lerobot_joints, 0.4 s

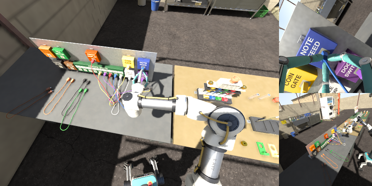R joints 154 21 -116 103 -136 86 104, 841 -112 201, 92 -34 -17, -17 6 -98, 9, tips 0 -12 198, 9 6 198, -8 5 197. Torso joints 84. Base. Camera 400 -12 751, 46 -8 -89, -18 -98 0
{"j1.pos": 153.9, "j2.pos": 21.1, "j3.pos": -116.2, "j4.pos": 102.8, "j5.pos": -135.7, "j6.pos": 86.0, "j7.pos": 104.4, "grip.pos": 5, "thumb_x.pos": 0.0, "thumb_y.pos": -12.4, "thumb_z.pos": 198.4, "index_x.pos": 9.4, "index_y.pos": 6.0, "index_z.pos": 198.3, "middle_x.pos": -7.9, "middle_y.pos": 5.4, "middle_z.pos": 197.5, "t1.pos": 84.4, "forward.pos": 0.0, "left.pos": 0.0, "turn_left.pos": 0.0}

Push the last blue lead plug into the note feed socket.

{"j1.pos": 155.3, "j2.pos": 21.9, "j3.pos": -113.9, "j4.pos": 101.4, "j5.pos": -130.7, "j6.pos": 85.5, "j7.pos": 100.7, "grip.pos": 18, "thumb_x.pos": 0.0, "thumb_y.pos": -22.4, "thumb_z.pos": 199.3, "index_x.pos": 19.3, "index_y.pos": 11.2, "index_z.pos": 199.5, "middle_x.pos": -19.5, "middle_y.pos": 11.6, "middle_z.pos": 199.3, "t1.pos": 84.6, "forward.pos": 0.2, "left.pos": -0.2, "turn_left.pos": 0.0}
